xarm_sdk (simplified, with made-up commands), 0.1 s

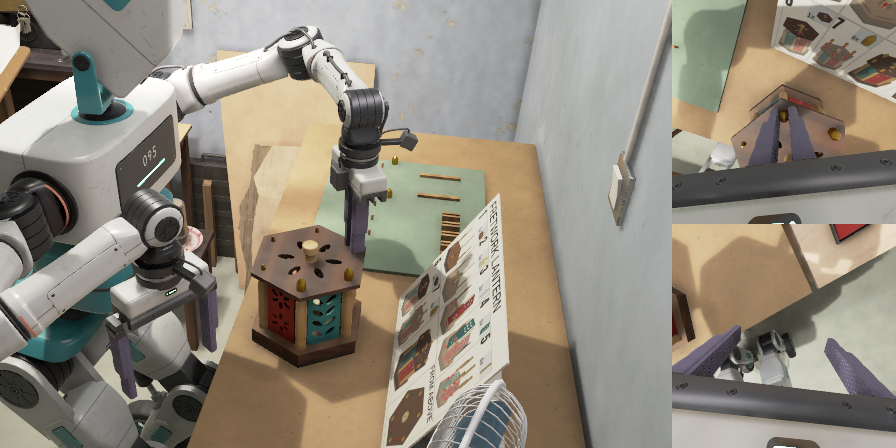R 318 -299 148, 0 0 -100, -50 -87 0, 128. L 506 49 175, 1 0 -100, 62 -79 1, 15. Base. Camera 735 -1008 948, -20 80 -56, 96 27 4
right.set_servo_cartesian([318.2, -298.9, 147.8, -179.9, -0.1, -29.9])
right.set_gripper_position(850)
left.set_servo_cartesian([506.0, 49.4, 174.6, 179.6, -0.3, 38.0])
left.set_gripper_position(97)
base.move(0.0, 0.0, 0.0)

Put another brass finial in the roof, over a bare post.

right.set_servo_cartesian([318.6, -298.9, 147.5, -179.9, -0.1, -29.9])
left.set_servo_cartesian([506.0, 49.3, 174.6, 179.7, -0.2, 38.0])
left.set_gripper_position(197)
